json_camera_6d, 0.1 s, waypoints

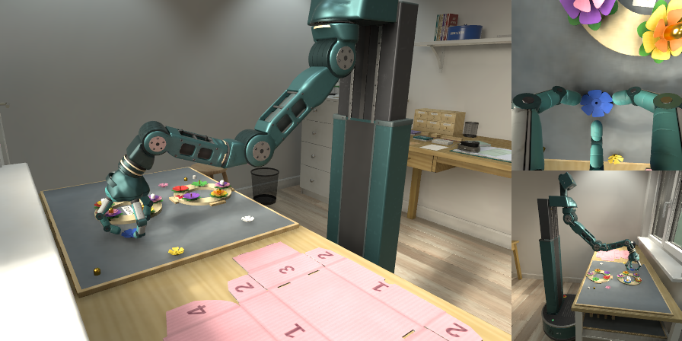R -302 151 895, 0 96 28, 99 -4 15, 52, tips 0 -34 139, 30 17 139, -30 17 139. Base. Camera 416, 0 -96 -28
{"arm": {"position": [-0.302, 0.151, 0.895], "rotation": [-0.157, -0.273, 0.949, 0.988, -0.044, 0.150], "gripper": 0.052, "thumb": [0.000, -0.034, 0.139], "index": [0.030, 0.017, 0.139], "middle": [-0.030, 0.017, 0.139]}, "base": [0.000, 0.000, 0.000]}

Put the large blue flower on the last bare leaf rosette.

{"arm": {"position": [-0.302, 0.156, 0.896], "rotation": [-0.149, -0.270, 0.951, 0.989, -0.043, 0.143], "gripper": 0.052, "thumb": [0.000, -0.034, 0.140], "index": [0.030, 0.017, 0.139], "middle": [-0.030, 0.017, 0.139]}, "base": [0.000, 0.000, 0.000]}
